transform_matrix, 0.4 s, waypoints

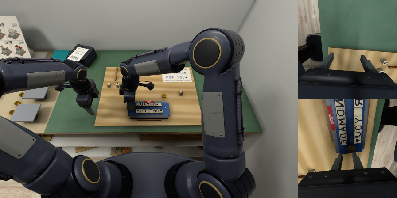R 406 98 875, -13 14 -98, -99 -2 13, 30. L 391 260 900, 0 0 -100, 100 0 0, 82. Base. Head 0 58. Camera 41 1 1496, 54 0 -84, 0 -100 0
right matrix: 0.000 -0.991 -0.133 0.406 -0.989 -0.019 0.143 0.098 -0.145 0.131 -0.981 0.875; gripper: 0.030
left matrix: -0.002 1.000 -0.001 0.391 1.000 0.002 -0.004 0.260 -0.004 -0.001 -1.000 0.900; gripper: 0.082
base: 0.000 0.000 0.000
head: 0.000 1.004

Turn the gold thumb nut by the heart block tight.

right matrix: -0.002 -0.993 -0.121 0.416 -0.989 -0.015 0.146 0.084 -0.146 0.120 -0.982 0.870; gripper: 0.029
left matrix: -0.002 1.000 -0.001 0.391 1.000 0.002 -0.004 0.260 -0.004 -0.001 -1.000 0.899
